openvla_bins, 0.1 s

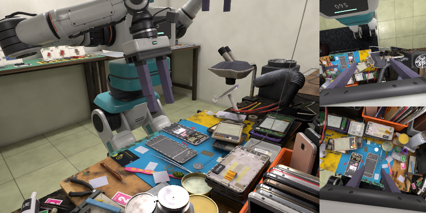R 5 -10 576, 24 95 20, -61 30 -73, 60. L 203 -351 775, 3 93 36, 71 -27 65, 128. Camera 341, -3 -93 -36

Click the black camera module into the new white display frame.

done
